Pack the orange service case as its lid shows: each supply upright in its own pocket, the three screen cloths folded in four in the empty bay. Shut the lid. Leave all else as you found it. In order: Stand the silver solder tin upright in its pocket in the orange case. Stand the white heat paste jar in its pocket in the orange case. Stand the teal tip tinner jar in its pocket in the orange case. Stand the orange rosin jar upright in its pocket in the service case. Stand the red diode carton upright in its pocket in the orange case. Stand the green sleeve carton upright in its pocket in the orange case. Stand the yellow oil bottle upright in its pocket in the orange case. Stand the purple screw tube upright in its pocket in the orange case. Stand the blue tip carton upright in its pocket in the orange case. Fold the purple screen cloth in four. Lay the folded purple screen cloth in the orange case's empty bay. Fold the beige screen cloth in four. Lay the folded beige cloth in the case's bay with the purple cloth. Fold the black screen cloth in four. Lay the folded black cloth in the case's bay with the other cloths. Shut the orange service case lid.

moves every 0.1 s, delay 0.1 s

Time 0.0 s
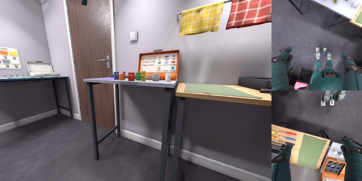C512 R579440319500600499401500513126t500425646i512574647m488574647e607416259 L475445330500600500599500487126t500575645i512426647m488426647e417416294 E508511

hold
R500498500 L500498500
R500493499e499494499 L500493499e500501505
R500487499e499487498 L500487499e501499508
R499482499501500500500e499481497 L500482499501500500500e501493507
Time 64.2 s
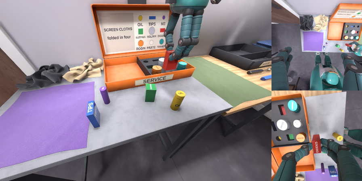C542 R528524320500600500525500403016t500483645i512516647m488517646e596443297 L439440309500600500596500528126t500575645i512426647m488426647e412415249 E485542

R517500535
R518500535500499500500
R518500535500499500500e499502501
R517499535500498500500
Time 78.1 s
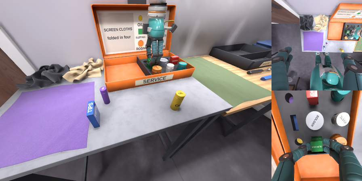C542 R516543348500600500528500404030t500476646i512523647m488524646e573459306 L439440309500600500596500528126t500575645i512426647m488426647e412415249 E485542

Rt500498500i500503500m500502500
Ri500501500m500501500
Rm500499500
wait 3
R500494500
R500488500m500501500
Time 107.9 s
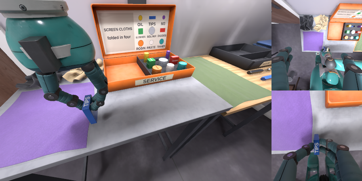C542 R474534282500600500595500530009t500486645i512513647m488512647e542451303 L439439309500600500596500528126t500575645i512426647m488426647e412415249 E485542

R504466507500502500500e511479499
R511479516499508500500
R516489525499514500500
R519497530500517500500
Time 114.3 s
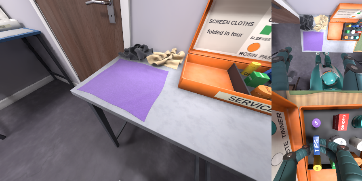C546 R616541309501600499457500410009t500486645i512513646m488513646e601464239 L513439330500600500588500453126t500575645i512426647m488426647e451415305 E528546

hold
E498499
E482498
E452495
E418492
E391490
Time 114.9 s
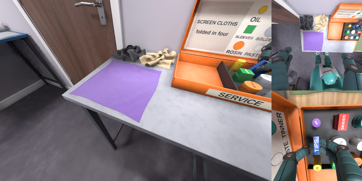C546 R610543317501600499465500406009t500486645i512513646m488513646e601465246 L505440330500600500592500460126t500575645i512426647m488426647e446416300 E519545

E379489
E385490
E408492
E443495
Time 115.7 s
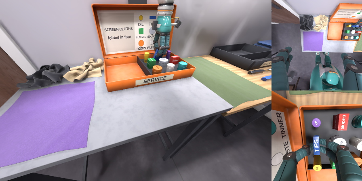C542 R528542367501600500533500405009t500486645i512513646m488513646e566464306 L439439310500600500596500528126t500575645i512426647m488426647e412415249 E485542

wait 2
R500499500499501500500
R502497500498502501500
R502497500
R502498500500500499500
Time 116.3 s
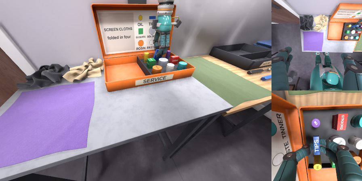C542 R528541367501600498531498405009t500486645i512513646m488513647e566464307 L439439309500600500596500528126t500575645i512426647m488426647e412415249 E485542

R500498500501500496500
R498498500502500494500
R497499499502500493500
R497500499502500492500
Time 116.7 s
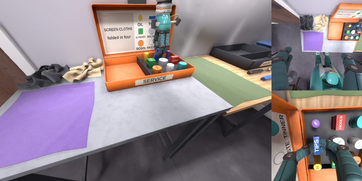C542 R528540367508600501531498405009t500486645i512513646m488513647e563463307 L439439309500600500596500528126t500575645i512426647m488426647e412415249 E485542

R497501499502500492500
R498501499502500493500
R498500499502500496500
R499500500501500498500
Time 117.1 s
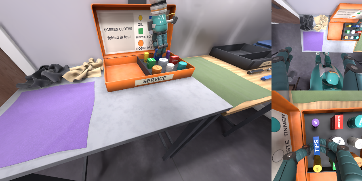C542 R527540367518598504531498405009t500486645i512513646m488513647e559463306 L439439309500600500596500528126t500575645i512426647m488426647e412415249 E485542

hold
hold
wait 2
R500501499
R500502499500500499500
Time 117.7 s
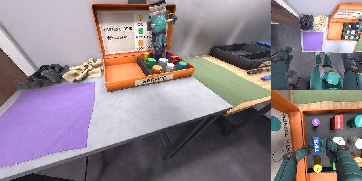C542 R527540367518598504531498405009t500486645i512513646m488513647e559463306 L439439309500600500596500528126t500575645i512426647m488426647e412415249 E485542

R499504500
R498504500501500498500
R498504500501500497500
R498504499501500496500
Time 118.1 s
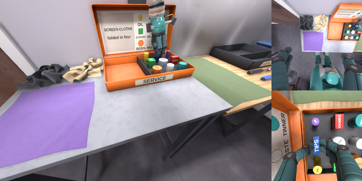C542 R526542367521598505531498405009t500486645i512513646m488513647e557464306 L439439309500600500596500528126t500575645i512426647m488426647e412415249 E485542

R498505499501500496500
R498504500501500496500
R498504500501500496500
R499504499501500496500
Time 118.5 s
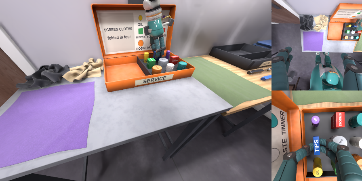C542 R526544366526596506531498405009t500486645i512513646m488513647e553465306 L439439309500600500596500528126t500575645i512426647m488426647e412415249 E485542

hold
hold
hold
hold
Rt500506498i500495499m500494499
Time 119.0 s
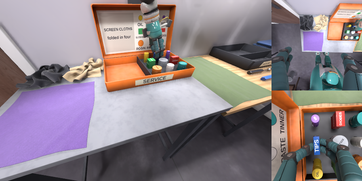C542 R525544366529595507531498405009t500486645i512513646m488513647e552466306 L439439309500600500596500528126t500575645i512426647m488426647e412415249 E485542

Rt500502499i500498499m500498499
Rt500499500i500501500m500501500
Rt500498500i500502500m500502500
Rt500497500i500503500m500503500
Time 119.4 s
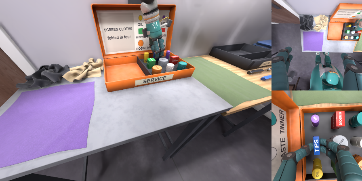C542 R526544366529595507531498405013t500484645i512515647m488514647e552466306 L439439309500600500596500528126t500575645i512426647m488426647e412415249 E485542

hold
Rt500499500m500503500
Rt500499500
Ri500501500
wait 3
R500497500
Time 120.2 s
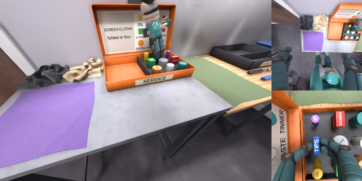C542 R526544366529595507531498405019t500482645i512517647m488518647e552466306 L439439309500600500596500528126t500575645i512426647m488426647e412415249 E485542

R500492500
R500487500
R500485500
R500483499
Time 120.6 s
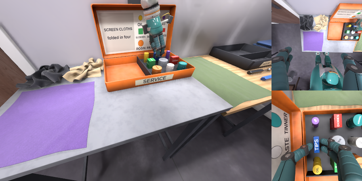C542 R526540366529596507531498405019t500482645i512517647m488518647e553462306 L439439309500600500596500528126t500575645i512426647m488426647e412415249 E485542

R500483499
R500487500
R499490500
hold
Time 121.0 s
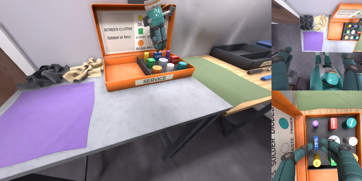C542 R525534366529595507531498405019t500482645i512517647m488518647e555459306 L439440309500600500596500528126t500575645i512426647m488426647e412415249 E485542

hold
hold
hold
R500494495t500496500i500504500m500504499 L501508497500496500500t500496500i500504500m500504500e494499495
R499487489t500492500i500508500m500507499 L502517493500492500500t500488500i500512500m500512500e488498490
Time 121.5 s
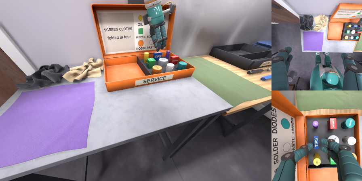C542 R525533366529595507531498405019t500482645i512517647m488518647e555458306 L439440309500600500596500529126t500575645i512426647m488426647e411415248 E485542

R498480481 L503527489500488500500t500488500i500512500m500512500e483497485
R497477474 L504534486500485500500t500490500i500511500m500511500e481500484
R496483472500500501500 L504535485500483500500t500493500i500511500m500511500e481505488
R494489475499501503500 L505529487500483500500t500495500i500511500m500511500e485505490
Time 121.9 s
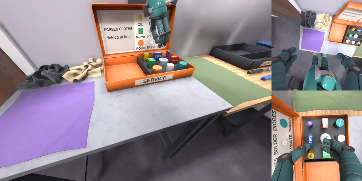C542 R525524357529595508531498405033t500474645i512525647m488524646e564448305 L440452304500600500588500547103t500561646i512441647m488441647e404415242 E485542

R493498473498501504500 L506531488499483499500t500495500i500511500m500511500e487507494
R492497472499501504500e514487497 L507529488500483499500t500494500i500511500m500511500e488505493
R492497470499500504500 L506529487500483500500t500492500i500511500m500511500e490504493
R491498470499500504500 L506529486500483500500t500491500i500511500m500511500e491505495
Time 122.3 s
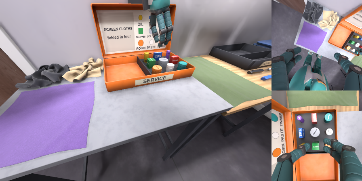C542 R521523345524597507530499405034t500474645i512525647m488525646e570443304 L443465299500600500574500568083t500554646i512454647m488454647e399417239 E485542

R491499470499501504500 L506530487500482500500t500491500i500512500m500512500e490509497
R491500470498501504500 L506531487500482500500t500491500i500512500m500512500
R491498471498500504500 L506530487500483500500t500491500i500512500m500512500
R492498470499500504500 L506530487500483500500t500491500i500506500m500506500
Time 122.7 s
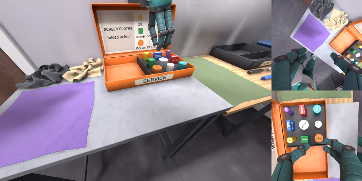C542 R518522332518598505529499404034t500474645i512525647m488525646e574441303 L446478293500600500553500585058t500543646i512468647m488468647e395420238 E485542

R492499470499501504500 L506530487500483500500t500489500i500505500m500505500
R491499470499501503500 L506529487500483500500t500488500
R491499470499500503500 L506530487500483499500t500497499i500505499m500505499
R492499470499500504500 L506530487500482499500t500489496i500510497m500510497
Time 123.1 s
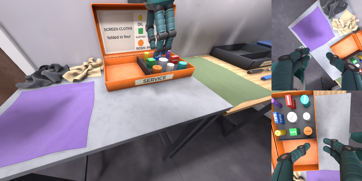C542 R514521318513599504529500404034t500474645i512525647m488525646e576439303 L449491287500600500530500595039t500530646i512474647m488474647e393423238 E485542

R492499470498501504500 L507529487500482500500t500495499i500502499m500502499
R491499470498501504500 L507530487500483500500t500490498i500504499m500504499
R491499470499500504500 L506530487500483500500t500501501i500495501m500495501e502504505
R491499470499500504500 L506530487500483500500t500503501
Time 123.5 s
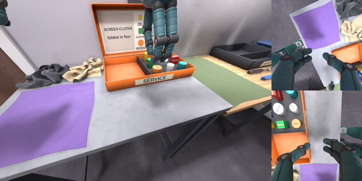C542 R510521305507600502528500404034t500474645i512525647m488525646e577438302 L452504282500600500505500600025t500522644i512480645m488480645e393425240 E485542

R491499470499501504500e497495499 L506530487500483500500
R492500471498501503500e495495499 L506530487499483500500t500502501
R493499476499500503500 L505523489500486500500
R495499483499500502500 L504516493500490499500
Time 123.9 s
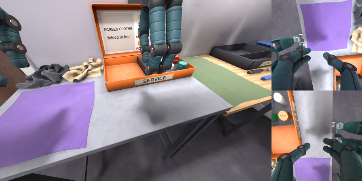C542 R507520292502600501527500404034t500474645i512525647m488525646e575436302 L454517276500600500480500598034t500526645i512476646m488476646e395428243 E485542

R498500491499500501500 L502510496500495499500
L500503499500498500500
hold
hold
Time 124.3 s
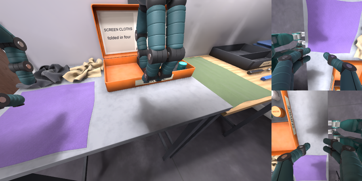C542 R506521289500600500527500404034t500474645i512525647m488525646e575437302 L455521275500600500473500596034t500526645i512476646m488476646e395430244 E485542

hold
B500503500
B500508500
B500515500
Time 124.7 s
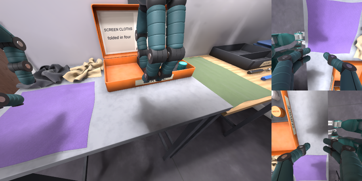C542 R505521289500600500527500404034t500474645i512525647m488525646e574437301 L454521274500600500473500596034t500526645i512476646m488476646e394430244 E485542

R498500499 B500521500
B500526500
B500529500
B500532500
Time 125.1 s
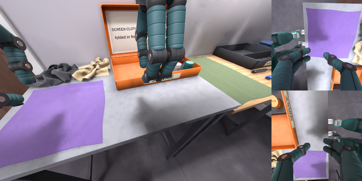C542 R503525290500600500524500403034t500474645i512525647m488525646e573441300 L452525277500600500476500597034t500526645i512476646m488476646e390434249 E485542

B500535500
B500536499
B500535499
B500533500
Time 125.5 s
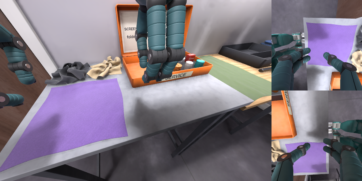C542 R502522286500600500525500403034t500474645i512525647m488525646e572438297 L451522273500600500475500597034t500526645i512476646m488476646e390431243 E485542

B500531500
B500528500
B500523500
B500518500
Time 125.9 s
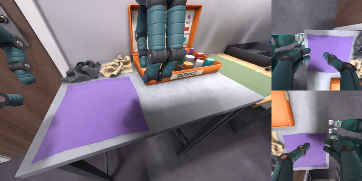C542 R507520292500600500526500403034t500474645i512525647m488525646e576437304 L456520278500600500474500597034t500526645i512476646m488476646e395430248 E485542

B500512500
B500506500
hold
hold
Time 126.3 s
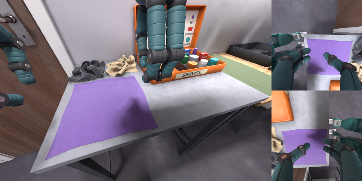C542 R503523291500600500525500403034t500474645i512525647m488525646e572439302 L451523278500600500475500597034t500526645i512476646m488476646e391432249 E485542

hold
hold
hold
E503502
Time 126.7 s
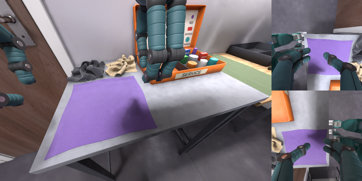C542 R502523291500600500525500403034t500474645i512525647m488525646e572439302 L451523278500600500475500597034t500526645i512476646m488476646e390432249 E485542

E519513
E543528
E559539
E555537
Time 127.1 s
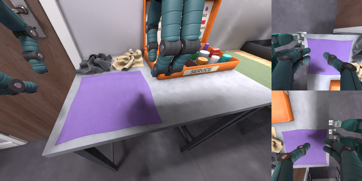C545 R510520290500600500519500402034t500474645i512525647m488525646e580436296 L458520280500600500481500598034t500526645i512476646m488476646e396429255 E493547

hold
hold
hold
hold
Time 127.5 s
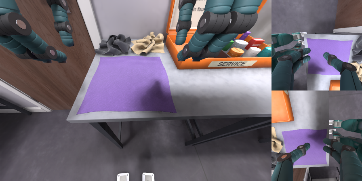C552 R525519289500600500501500400034t500474645i512525647m488525646e595435283 L472519289500600500499500600034t500526645i512476646m488476646e406428275 E500552

hold
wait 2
R500506498 L500507498
R500514496 L500514496
R499523493 L500523494
